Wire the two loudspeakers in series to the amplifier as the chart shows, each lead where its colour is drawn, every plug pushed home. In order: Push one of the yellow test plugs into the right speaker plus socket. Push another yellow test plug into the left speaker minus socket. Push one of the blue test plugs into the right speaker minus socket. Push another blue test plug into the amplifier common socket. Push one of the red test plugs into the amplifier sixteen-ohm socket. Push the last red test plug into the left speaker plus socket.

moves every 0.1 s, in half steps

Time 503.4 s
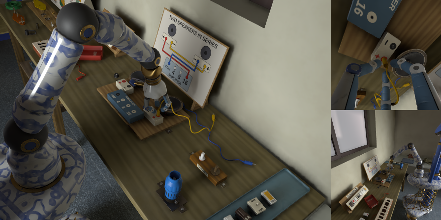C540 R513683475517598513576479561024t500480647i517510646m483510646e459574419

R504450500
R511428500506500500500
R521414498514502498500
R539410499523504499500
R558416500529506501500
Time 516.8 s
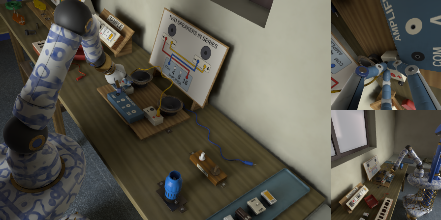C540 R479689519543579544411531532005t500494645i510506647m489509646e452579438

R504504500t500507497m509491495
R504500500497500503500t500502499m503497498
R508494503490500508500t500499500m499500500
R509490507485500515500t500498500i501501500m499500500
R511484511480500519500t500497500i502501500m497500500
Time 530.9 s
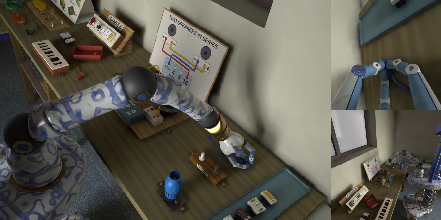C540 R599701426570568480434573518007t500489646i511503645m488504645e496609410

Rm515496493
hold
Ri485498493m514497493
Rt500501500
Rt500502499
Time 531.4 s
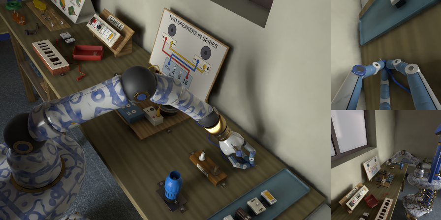C540 R599701426570568480434573518008t500488647i511503645m488503645e496609410

hold
hold
hold
R500490500
R500478500502500499500
R501458497507504501500
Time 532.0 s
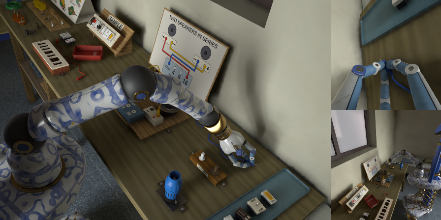C540 R599699426571568481435573519008t500488647i511503645m488503645e496607410

R504438494513506501500
R509416485522510502500e484460450
R512404476528512504500
R521396461533516506500
R528398452533516506500
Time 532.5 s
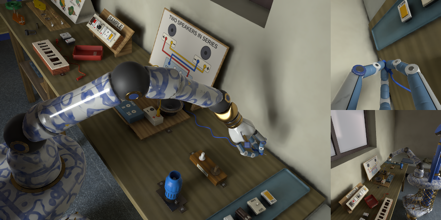C540 R601677421567573488435566539008t500488647i511503645m488503645e492598397

R534410441533516506500
R538418428533516508500
R534424424533518508500
R518432432532518509500
R476448473532518509500
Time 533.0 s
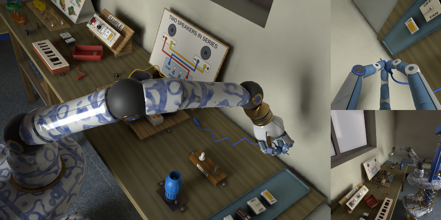C540 R608657404561579501440545566008t500488647i511503645m488503645e492601382

R434468518530518509500
R410484550530518509500
R407498562531518511500e445440486
R411506567529518514500e451452492
R410510569530518516500
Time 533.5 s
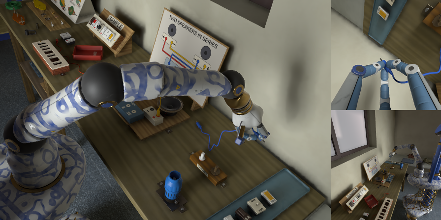C540 R588653415555582513450520584008t500488647i511503645m488503645e479586378

R408512572530518516500
R412514571530518516500
R413514572528518516500
R412516571527518519500
R414516570527518519500
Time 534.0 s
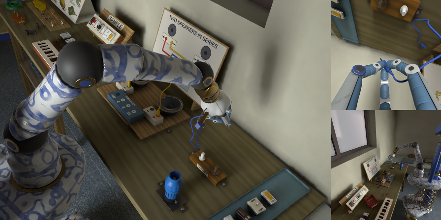C540 R565656434548584526464491593008t500488647i511503645m488503645e468576381

R416518569527518519500
R415518572527518519500
R415518572527518519500
R414520570525518520500
R414522570526518522500
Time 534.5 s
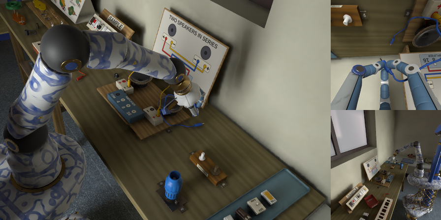C540 R543660453540583539484464592008t500488647i511503645m488503645e460571385

R418524568526518522500
R418526568524518522500
R418530568524518522500
R420532568524516522500
R423538564522516523500
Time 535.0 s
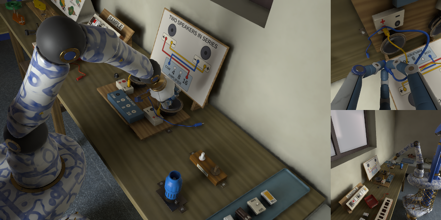C540 R521668471532580551508444582008t500488647i511503645m488503645e458569390

R429544559522516523500
R444548547518512518500
R461548531512508514500
R477538518
R490528506
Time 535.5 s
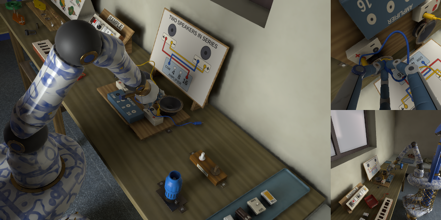C540 R508679482526576559525436572008t500488647i511503645m488503645e465573395

R496514502501500502500
hold
hold
hold
hold
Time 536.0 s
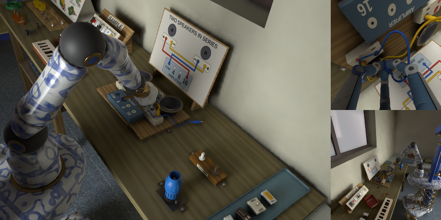C540 R507681482526576559525435572008t500488647i511503645m488503645e467574395

hold
R502498499
hold
hold
hold
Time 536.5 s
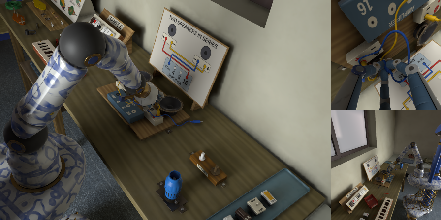C540 R508681482526576559525435572008t500488647i511503645m488503645e467574395

hold
hold
hold
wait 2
R500502500
R498506501
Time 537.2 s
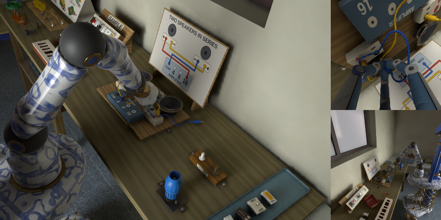C540 R508681482526576559525435572008t500488647i511503645m488503645e467574395

R497508499
R497510499
R497510499501500502500
R498510501
R497508499
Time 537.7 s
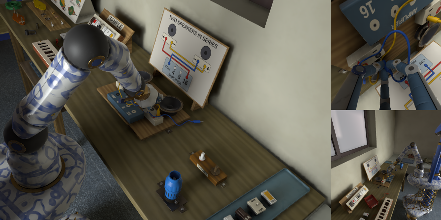C540 R507684482525576560526435572008t500488647i511503645m488503645e469575395

R498508501
R500510500
R500510500
R499510498
R500508500
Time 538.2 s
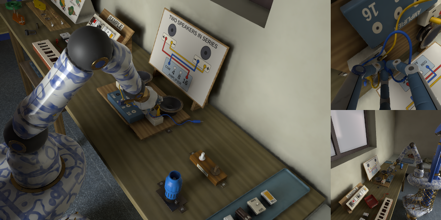C540 R507686482525576560526435572007t500488647i511503645m488503645e471577396

R500508500
R500510500
R500512500498500501500
R500512500496500502500
R500508500496500502500
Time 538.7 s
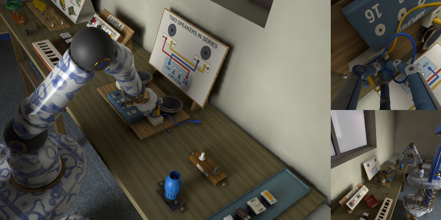C540 R507688482525577559526436572007t500489646i511504645m488504645e472577397

hold
hold
R500502500t500496501i499502501m500503501
R501498502498500501500t500489500i508507502m494507501
R502496504489500505500t500487500i510508502m493508501
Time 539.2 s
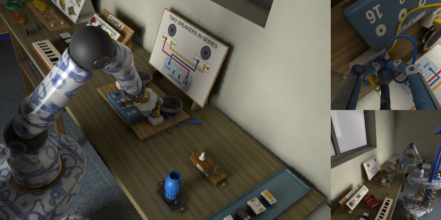C540 R507688482525578558526437573014t500485647i513506646m486507646e471577398

R502494506478500509500t500489500i509508501m494507501
R501490508470500512500t500493500i503502500m498502500
R501486508469500515500i499499500m500499500
R503486507469500515500t500503499i493495497m506495497
R503488507469500513500t500513496i484490492m516490492
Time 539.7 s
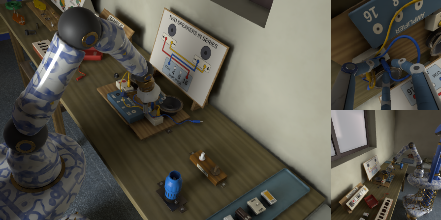C540 R507686483515591538532459585027t500475646i517510646m482511646e461573413

R503488507470500510500t500521491i476486484m524486485
R503490507471500510500t500519491i479488486m521488486
R503494503483500507500t500491505i510508505m490508505
Rt500485508i512510506m488510506
Rt500483508i513511506m487511506
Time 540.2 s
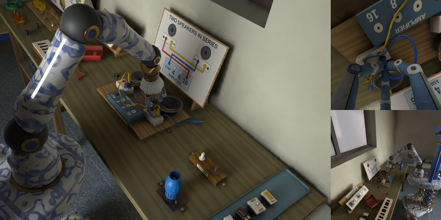C540 R508684484508598521534478591017t500482645i514508645m486508645e460575421

Rt500495502i506504502m494504502
Rt500501500i501500500m500499500
Rt500503499i498499499m502498499
Rt500507499i495497499m505497499
R501500502i495497500m505497500
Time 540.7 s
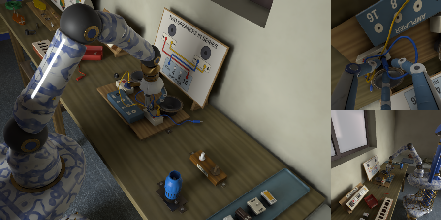C540 R508684484508597521534478591025t500480647i518511647m482511647e460575421

R502500504t500506500
Rt500505500i496498500m504497500
Rt500505500i495497500m505497500
Rt500505500i495497500m505497500
Rt500499500i495497500m505497500
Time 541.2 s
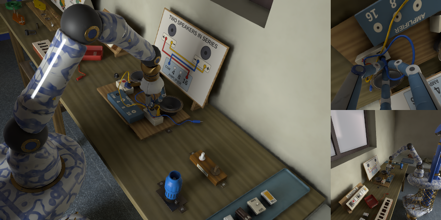C540 R508684484508597521534478591010t500488647i512507647m488506647e461575421

Ri495497500m501499500
Rt500507497i493496496m508496496
R499500498t500509497i492496495m509496495
R499504498
R499508498
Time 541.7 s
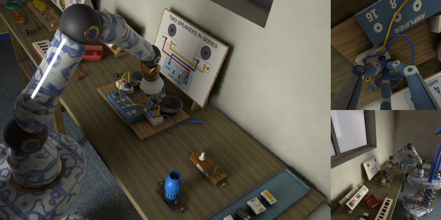C540 R508684484508597521534477591005t500489647i509505646m490506647e460575421

R499510498
R501514497t500506497
R502518499498500501500
R500520500
R500524500
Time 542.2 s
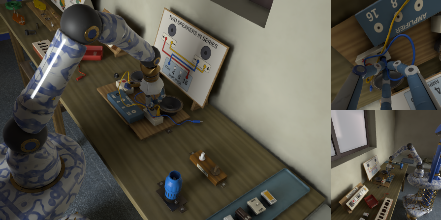C540 R508685484509597521534477591006t500490646i509506646m490507646e461575421

R500528500
R500530500
R501500502498500501500
hold
hold
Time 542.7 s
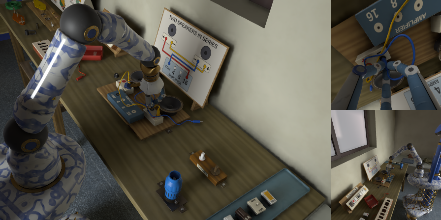C540 R508684484509597521534477591005t500490646i509506646m491507646e460575421

hold
hold
hold
R500506500
R499510498
R500514500
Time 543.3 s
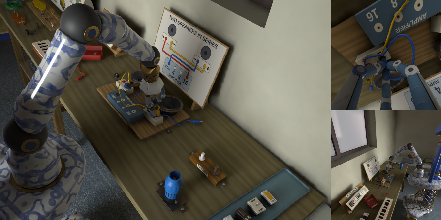C540 R508684484509597521534477591005t500490646i509506646m491507646e460575421

R500516500
R500520500
R500522500
R500526500
R500528500
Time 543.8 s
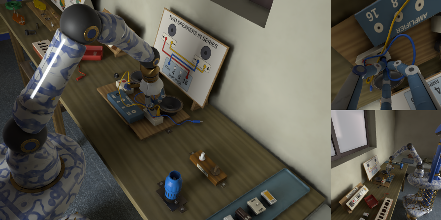C540 R508685484510597522534476591006t500491646i510507646m490508646e461575421

R500532500
R500534500497500503500
R500536500
R502528506t500505498i490494495m510493495
R500516504t500507497i488494494m511493494
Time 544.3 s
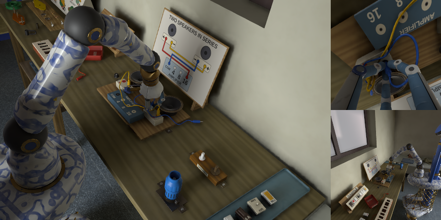C540 R508689483508597521534478591007t500491645i512506647m489507647e462577422

R502518504
R502518504t500508497i486493493m513492493
Rt500509496i485493492m514492492
Rt500510495i484493491m515491491
Rt500511495i483492491m516491491
Ri482491490m517490490
Rt500510495i483492491m516491491
Rt500503498i491497495m508496495
R500506506t500493500i501502499m498502499
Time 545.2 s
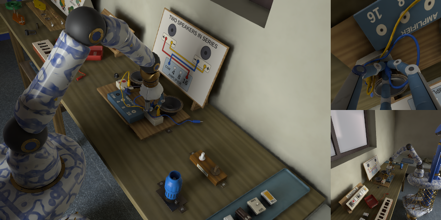C540 R508690483508598520534478591008t500490645i512505646m489506646e463577423

Rt500490501i505505500m494504500
R502500504t500490501i506505500m493504500
R501490502t500490502i505505500m493506501
R503474501t500492502i502502500m493506502
R503452501t500498501i500500501m494505502
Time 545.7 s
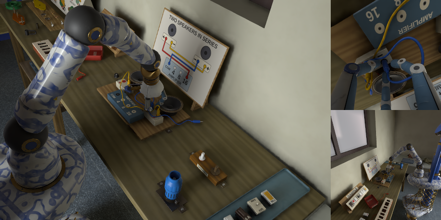C540 R508687484508598520534478591027t500477647i518510646m482511646e462577422

R506434498498496496500t500503499i497498499m502499499
R509426496497486488500t500510496i490494495m512493495
R513430495494478481500t500501500i499499500m501499500
R513442495491474478500t500504499i495497498m504497498
R517452495490472476500t500497502i505503503m495502503
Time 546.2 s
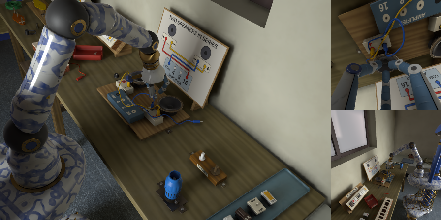C540 R511670483519597518515479597014t500483645i512507644m487508644e454571418

R523460493488470475500
R529466490486470477500i505503502
R534472488485470478500
R540480486483472479500t500499500
R543490484481472480500
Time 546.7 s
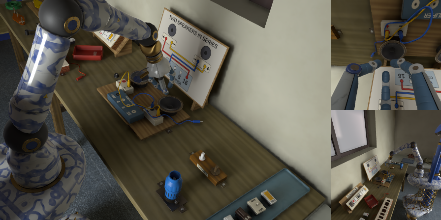C540 R520662479533593512486492599023t500480646i517510647m483510647e450569417

R545498484479472480500
R544506486480472482500
R544512486478472483500
R544518486476472484500
R541524490475474486500
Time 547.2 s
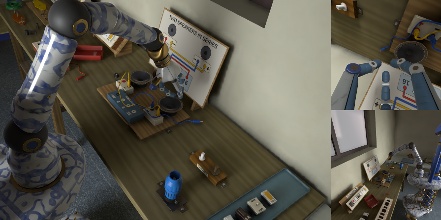C540 R532665475545589504461516591023t500480646i517510647m483510647e454572420

R538528493474474489500
R537532496472474490500
R535534496472474490500
R530538500471474492500
R527542502470474495500
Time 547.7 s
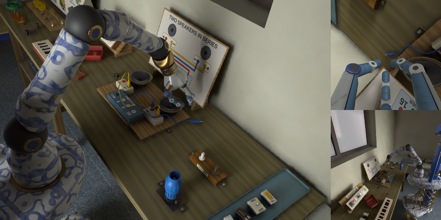C540 R542674474552585493443541572023t500480646i517510647m483510647e461578427

R525542503470476495500
R523542504470476495500
R520542507469478498500
R518542506470480500500
R514544507470480501500
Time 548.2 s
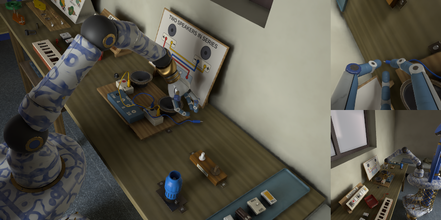C540 R547685475555581480432558545023t500480646i517510647m483510647e468588436

R512542508475484502500
R512540508481488501500
R509532507
R504520505498498501500
R501508502500498500500
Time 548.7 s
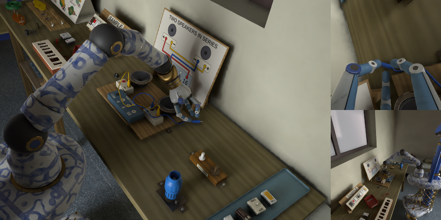C540 R550693477556579475428561533023t500480646i517510647m483510647e471596442

hold
R500498500500500500500
hold
hold
R502500499
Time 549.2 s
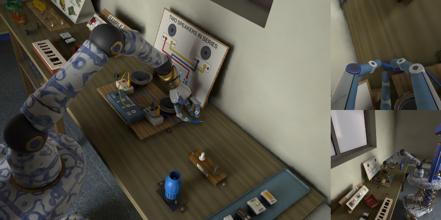C540 R550693477556579475428561532023t500480646i517510647m483510647e471597442

R504502500
R512504502
R514506503501500497500
R516512502
R516516502
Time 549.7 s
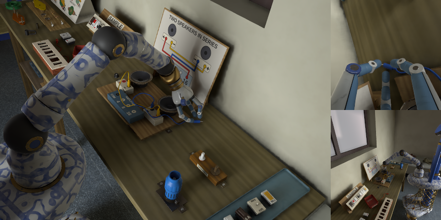C540 R553695477557578475429562533023t500480646i517510647m483510647e473599443

R516520502
R512522502
R504522500498500501500
R502518499
R501512502
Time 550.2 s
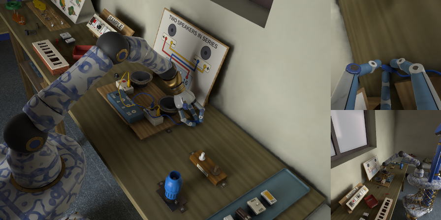C540 R555700478557578474428562532022t500480646i517509646m483509646e475603445

R500508500
R502508499m499502500
R502506499i500503501
Ri500504501m499504501
Rm498504501
Rt500505500i492498500m507498500
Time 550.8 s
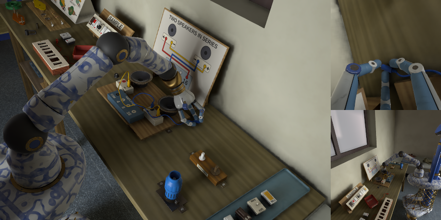C540 R555700478557578475429562532022t500480646i517507646m484508645e475604445

Ri488496496m512495496
Ri490497496m510496496
Rt500501500i494500498m506500498
Ri494502498
Ri494502499
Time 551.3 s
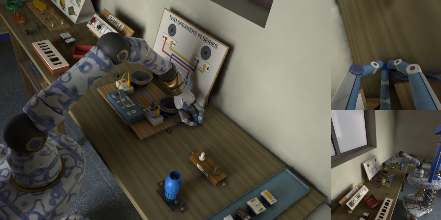C540 R555701478557578475428562532012t500485646i512505645m487505645e475604445

Ri495502499
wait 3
Ri487495493m514495493
hold
Rm513496493
Ri487498494m513498494
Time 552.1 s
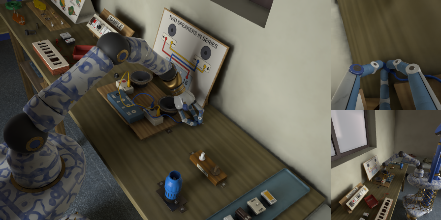C540 R555701478557578475428562532011t500484647i512503645m488503645e475604445

Rm513499494
Rt500501500
hold
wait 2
R500490500
R500480500503500501500
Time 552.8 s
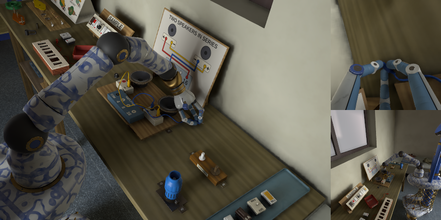C540 R555700478556579475428562532010t500484647i512503645m488503645e475604445

R497462499510502503500
R497444499517504504500
R494430500524508505500
R488424503529510508500
R482418503534512510500
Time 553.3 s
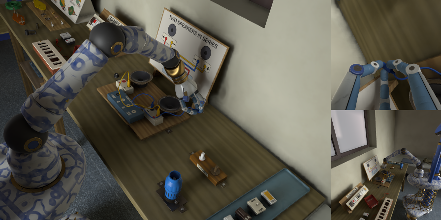C540 R553684478552585487428551548010t500485647i512503645m488503645e473592436

R476420504535512512500
R466422507533512512500
R459428510534514514500
R450434514532514515500
R443440515531514518500
